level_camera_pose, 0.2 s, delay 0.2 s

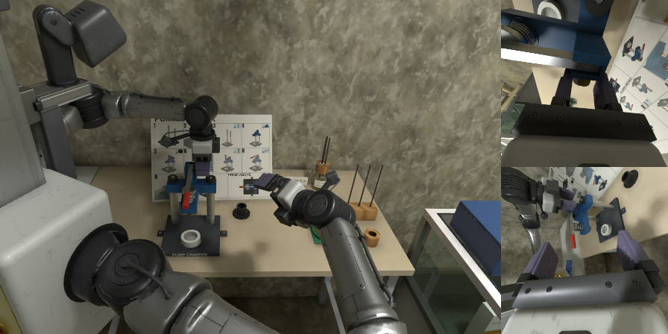R 81 476 651, -51 37 77, 60 80 1, 94. L -107 546 874, 1 100 1, -6 0 100, 34. Base. Camera 763, 3 52 85, 100 -6 0
R520619413449537577560580501094 L473636469501600501494500600034 B500500500

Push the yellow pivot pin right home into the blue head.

R520619412449538577559580500094 L474635468500600500494500600034
